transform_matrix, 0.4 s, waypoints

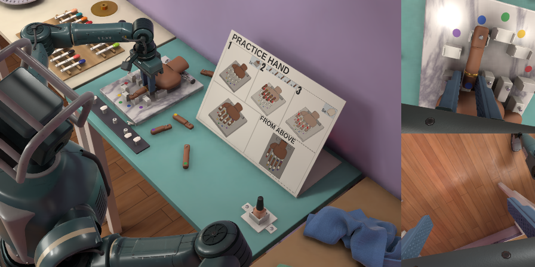R 58 -590 950, 0 0 -100, 0 100 0, 110. L 424 443 838, -1 1 -100, -26 97 1, 22. Base. Camera 32 -912 2045, 27 65 -72, 91 -41 -3
right matrix: -1.000 0.000 0.000 0.058 0.000 1.000 0.000 -0.590 0.000 0.000 -1.000 0.950; gripper: 0.110
left matrix: -0.967 -0.255 -0.008 0.424 -0.255 0.967 0.009 0.443 0.005 0.011 -1.000 0.838; gripper: 0.022
base: 0.000 0.000 0.000

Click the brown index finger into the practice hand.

right matrix: -1.000 0.000 0.000 0.058 0.000 1.000 0.000 -0.589 0.000 0.000 -1.000 0.950
left matrix: -0.967 -0.255 -0.008 0.425 -0.255 0.967 0.006 0.444 0.006 0.008 -1.000 0.852
